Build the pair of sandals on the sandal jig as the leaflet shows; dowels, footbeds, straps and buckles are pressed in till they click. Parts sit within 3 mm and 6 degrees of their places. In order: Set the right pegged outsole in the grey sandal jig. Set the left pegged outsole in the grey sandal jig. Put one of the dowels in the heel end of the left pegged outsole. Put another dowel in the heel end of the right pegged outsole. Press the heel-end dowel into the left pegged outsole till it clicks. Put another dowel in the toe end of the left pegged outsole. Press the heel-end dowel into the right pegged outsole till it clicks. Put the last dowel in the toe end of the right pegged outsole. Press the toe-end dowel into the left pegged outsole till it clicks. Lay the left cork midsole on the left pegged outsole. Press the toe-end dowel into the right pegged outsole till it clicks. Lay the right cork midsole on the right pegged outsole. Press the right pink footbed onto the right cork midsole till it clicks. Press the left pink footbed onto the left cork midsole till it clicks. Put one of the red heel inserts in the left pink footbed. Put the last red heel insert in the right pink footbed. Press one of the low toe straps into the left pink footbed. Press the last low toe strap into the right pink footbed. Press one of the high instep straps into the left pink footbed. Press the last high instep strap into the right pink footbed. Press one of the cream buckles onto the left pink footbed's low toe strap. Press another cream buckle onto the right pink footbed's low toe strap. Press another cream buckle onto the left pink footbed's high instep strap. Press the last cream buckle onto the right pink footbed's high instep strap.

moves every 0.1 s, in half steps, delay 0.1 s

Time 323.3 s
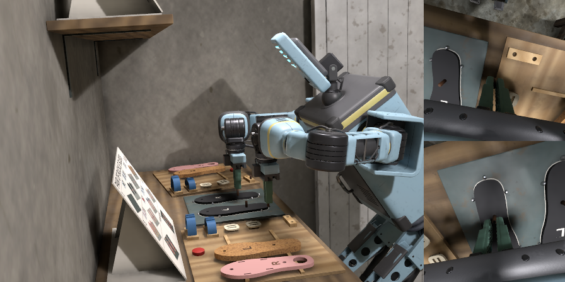C511 R515625675500600501515501401000e525579751 L532620619500600500515500401006e562564548

R500502500 L477500509e490496512
R500504500 L491500504e495500504
R500508500 Le499500502
R500510500
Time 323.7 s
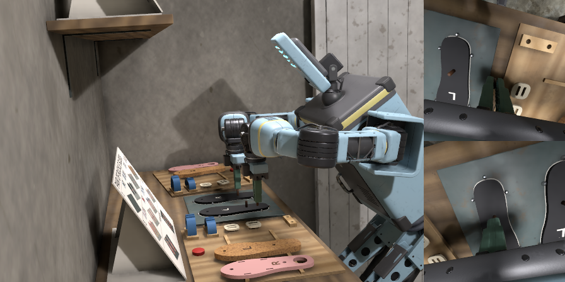C511 R515626675500600501515501401000e525580751 L528620621500600500515500401006e561564550

hold
R500506500
hold
hold
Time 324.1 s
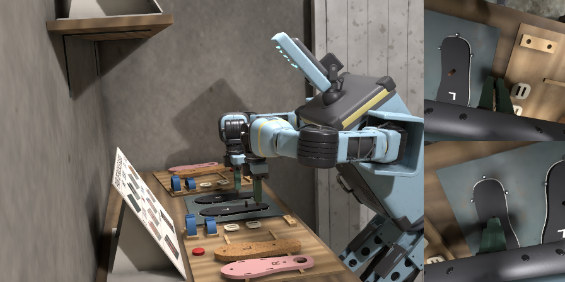C511 R515627675500600501515501401000e525580751 L528620621500600500515500401006e561564550

R501518503
R502530504
R501538506
R501542506
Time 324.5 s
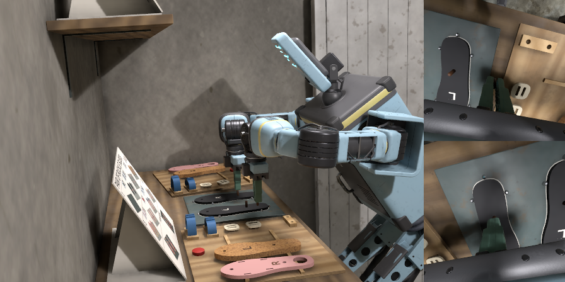C511 R515627675499600500515500401000e525581752 L528620621499600500515500401006e561564550

R501544506
R501542506
R501532503
R501520503
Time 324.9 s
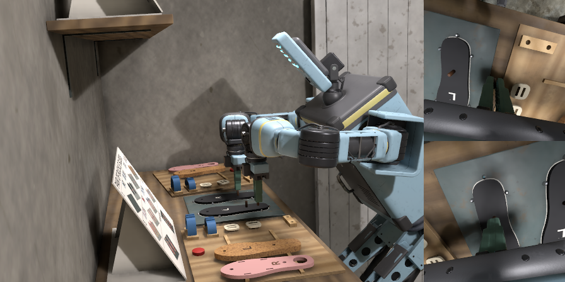C511 R515627675498600499515500401000e525581752 L528620621499600500515500401006e561564550

R499512502
R500504500
hold
hold
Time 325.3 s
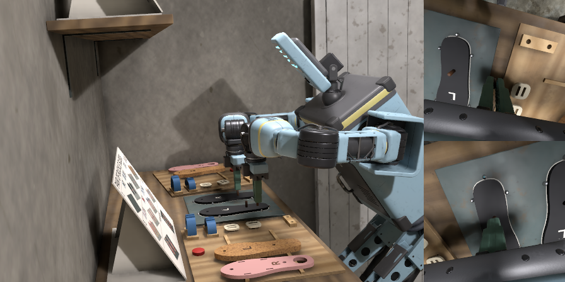C511 R515627675500600501515501401000e525581751 L528621621500600500515500401006e561564550

R501492503 L491500504
R502480511500500500524 L476502508
R509470534 L455504519
R519470559e519480557 L435504528
